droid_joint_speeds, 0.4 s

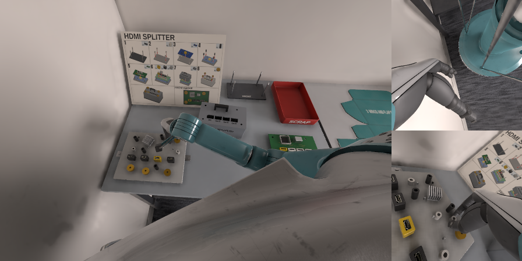R joints 18 15 -41 109 0 -77 47, 437 -68 875, 0 14 -99, 100 1 0, 2, tips 15 35 125, 16 60 126, 6 44 74. L joints -34 10 -6 80 9 -49 3, -22 257 596, -71 0 -70, -70 3 71, 96, tips 15 12 123, 21 -106 124, 4 -106 125. Torso joints 387. Base. Head -26 57. Camera 106 -30 1430, 49 -23 -84, -43 -90 0

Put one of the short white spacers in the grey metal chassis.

[0.02, 0.00, 0.01, 0.06, 0.02, -0.08, -0.01, 1.00, 0.002, 0.021, -0.010, 0.005, -0.021, -0.009, 0.000, 0.000, -0.008, 0.00, 0.00, 0.00, 0.00, 0.00, 0.00, 0.00, 0.00, 0.000, 0.000, 0.000, 0.000, 0.000, 0.000, 0.000, 0.000, 0.000, 0.000, 0.000, 0.000, 0.000, 0.00, 0.00]
